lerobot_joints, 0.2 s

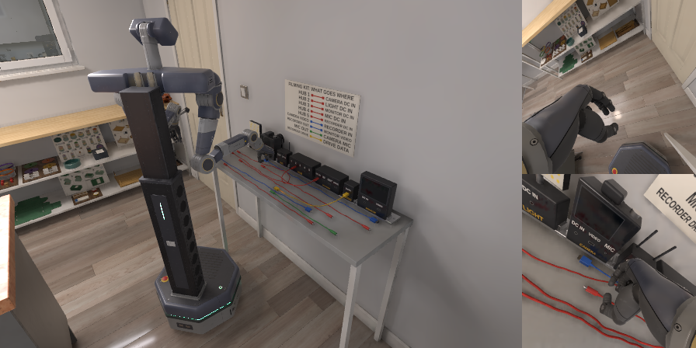R joints 9 -20 28 112 9 -57 8, 317 -401 43, 5 6 -100, 75 -66 0, 6, tips 18 32 106, 18 62 108, 6 44 75, -10 40 66, -21 39 60. L joints -24 10 12 106 -26 -104 66, 426 189 109, -4 -22 -97, -46 -86 21, 23, tips 15 -28 124, 23 -66 125, 6 -66 125, -10 -40 66, -21 -39 60. Torso joints 722. Base. Camera -1172 -741 835, 84 21 -49, 21 -98 -5
{"right_j1.pos": 9.4, "right_j2.pos": -19.9, "right_j3.pos": 27.5, "right_j4.pos": 112.2, "right_j5.pos": 8.6, "right_j6.pos": -57.0, "right_j7.pos": 7.9, "right_grip.pos": 7, "right_thumb_x.pos": 17.9, "right_thumb_y.pos": 31.6, "right_thumb_z.pos": 106.5, "right_index_x.pos": 18.2, "right_index_y.pos": 62.2, "right_index_z.pos": 108.0, "right_middle_x.pos": 6.4, "right_middle_y.pos": 43.6, "right_middle_z.pos": 74.6, "right_ring_x.pos": -9.6, "right_ring_y.pos": 40.2, "right_ring_z.pos": 65.8, "right_little_x.pos": -21.2, "right_little_y.pos": 39.2, "right_little_z.pos": 59.6, "left_j1.pos": -24.0, "left_j2.pos": 10.5, "left_j3.pos": 12.4, "left_j4.pos": 105.9, "left_j5.pos": -25.7, "left_j6.pos": -103.7, "left_j7.pos": 66.0, "left_grip.pos": 24, "left_thumb_x.pos": 14.7, "left_thumb_y.pos": -28.0, "left_thumb_z.pos": 124.1, "left_index_x.pos": 23.2, "left_index_y.pos": -65.6, "left_index_z.pos": 125.4, "left_middle_x.pos": 6.2, "left_middle_y.pos": -65.9, "left_middle_z.pos": 125.3, "left_ring_x.pos": -9.8, "left_ring_y.pos": -40.1, "left_ring_z.pos": 66.1, "left_little_x.pos": -21.0, "left_little_y.pos": -38.6, "left_little_z.pos": 60.0, "t1.pos": 722.0, "forward.pos": 0.0, "left.pos": 0.0, "turn_left.pos": 0.0}

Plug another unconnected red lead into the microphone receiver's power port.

{"right_j1.pos": 9.4, "right_j2.pos": -20.6, "right_j3.pos": 26.5, "right_j4.pos": 109.5, "right_j5.pos": 8.0, "right_j6.pos": -53.4, "right_j7.pos": 8.6, "right_grip.pos": 6, "right_thumb_x.pos": 17.7, "right_thumb_y.pos": 31.9, "right_thumb_z.pos": 106.9, "right_index_x.pos": 18.1, "right_index_y.pos": 62.3, "right_index_z.pos": 108.1, "right_middle_x.pos": 6.6, "right_middle_y.pos": 43.6, "right_middle_z.pos": 74.8, "right_ring_x.pos": -9.7, "right_ring_y.pos": 40.9, "right_ring_z.pos": 65.9, "right_little_x.pos": -21.0, "right_little_y.pos": 39.1, "right_little_z.pos": 60.2, "left_j1.pos": -24.0, "left_j2.pos": 10.4, "left_j3.pos": 12.4, "left_j4.pos": 106.0, "left_j5.pos": -25.7, "left_j6.pos": -103.7, "left_j7.pos": 66.1, "left_grip.pos": 24, "left_thumb_x.pos": 14.9, "left_thumb_y.pos": -28.2, "left_thumb_z.pos": 124.1, "left_index_x.pos": 23.2, "left_index_y.pos": -65.6, "left_index_z.pos": 125.4, "left_middle_x.pos": 6.0, "left_middle_y.pos": -66.4, "left_middle_z.pos": 125.1, "left_ring_x.pos": -9.8, "left_ring_y.pos": -40.1, "left_ring_z.pos": 65.7, "left_little_x.pos": -20.8, "left_little_y.pos": -38.6, "left_little_z.pos": 60.0, "t1.pos": 722.1, "forward.pos": 0.0, "left.pos": 0.0, "turn_left.pos": 0.0}
